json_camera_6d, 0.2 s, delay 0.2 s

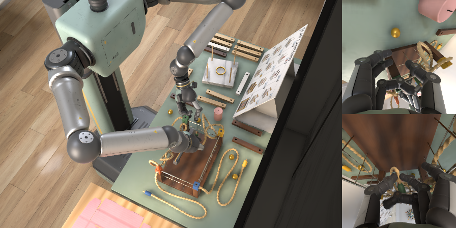R 98 119 1509, 31 9 95, -85 -41 32, 3, tips 0 -12 146, 23 57 147, 0 8 146, -23 -21 97. L 88 14 1591, 24 88 42, 79 8 -61, 27, tips 0 24 144, 23 -24 146, 0 -21 147, -23 22 98. Base. Camera 1442, -6 -52 -85
{"right": {"position": [0.098, 0.119, 1.509], "rotation": [-0.419, 0.907, 0.054, -0.853, -0.413, 0.321], "gripper": 0.003, "thumb": [0.000, -0.012, 0.146], "index": [0.023, 0.057, 0.147], "middle": [0.000, 0.008, 0.146], "ring": [-0.023, -0.021, 0.097]}, "left": {"position": [0.088, 0.014, 1.591], "rotation": [0.568, -0.474, 0.673, 0.788, 0.076, -0.611], "gripper": 0.027, "thumb": [0.000, 0.024, 0.144], "index": [0.023, -0.024, 0.146], "middle": [0.000, -0.021, 0.147], "ring": [-0.023, 0.022, 0.098]}, "base": [0.000, 0.000, 0.000]}

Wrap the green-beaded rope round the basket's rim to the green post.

{"right": {"position": [0.098, 0.119, 1.509], "rotation": [-0.419, 0.906, 0.054, -0.852, -0.413, 0.320], "gripper": 0.000, "thumb": [0.000, -0.010, 0.145], "index": [0.023, 0.057, 0.146], "middle": [0.000, 0.004, 0.144], "ring": [-0.023, -0.021, 0.098]}, "left": {"position": [0.130, 0.036, 1.580], "rotation": [0.579, -0.474, 0.664, 0.770, 0.050, -0.636], "gripper": 0.028, "thumb": [0.000, 0.024, 0.145], "index": [0.023, -0.024, 0.146], "middle": [0.000, -0.022, 0.147], "ring": [-0.023, 0.022, 0.098]}, "base": [0.000, 0.000, 0.000]}
